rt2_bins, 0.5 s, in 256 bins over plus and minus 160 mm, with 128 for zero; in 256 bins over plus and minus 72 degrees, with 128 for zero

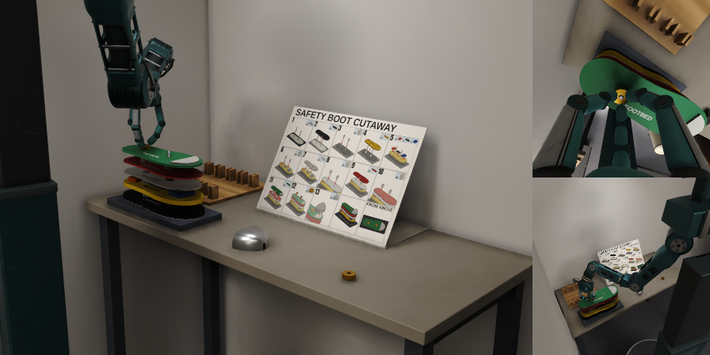R 327 403 248, -1 -1 -100, 23 -97 1, 18, tips 0 -16 153, 14 8 153, -18 10 155. Base. Camera -418 -1321 662, 53 80 -27, 84 -55 0

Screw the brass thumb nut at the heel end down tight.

0 128 128 126 128 128 223 229 128 128 128 128 128 128 132 126 126 128 128 128
